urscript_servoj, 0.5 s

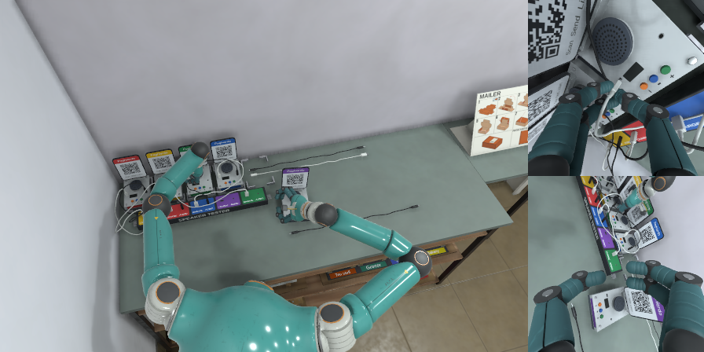R joints 83 70 -51 127 -108 45 -115, 494 -28 244, 45 71 -55, 77 1 64, 25, tips 0 -21 129, 12 20 131, -12 20 131. L joints 98 49 -78 48 -106 88 -103, 662 379 81, 4 37 -93, -55 -77 -33, 0, tips 0 5 145, 12 -11 147, -12 -1 144. Torso joints 435. Base. Camera -227 -99 1388, 59 10 -80, 15 -99 -1
servoj([1.4533, 1.2212, -0.8861, 2.2164, -1.8884, 0.7801, -1.9994]) # right
rq_move(205) # right
set_thumb([0.000, -0.021, 0.129]) # right
set_index([0.012, 0.020, 0.131]) # right
set_middle([-0.012, 0.020, 0.131]) # right
servoj([1.7108, 0.8614, -1.3690, 0.8357, -1.8554, 1.5407, -1.7959]) # left
rq_move(255) # left
set_thumb([0.000, 0.005, 0.145]) # left
set_index([0.012, -0.011, 0.147]) # left
set_middle([-0.012, -0.001, 0.144]) # left
set_torso([0.435])
set_base([0.000, 0.000, 0.0000])

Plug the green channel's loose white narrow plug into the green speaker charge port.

servoj([1.4539, 1.2201, -0.8865, 2.2150, -1.8880, 0.7805, -2.0001]) # right
set_middle([-0.012, 0.021, 0.131]) # right
servoj([1.6933, 0.8672, -1.3708, 0.8422, -1.8582, 1.5203, -1.8009]) # left
set_thumb([0.000, -0.007, 0.139]) # left
set_index([0.012, 0.004, 0.141]) # left
set_middle([-0.012, 0.003, 0.142]) # left
set_base([0.000, 0.000, 0.0001])
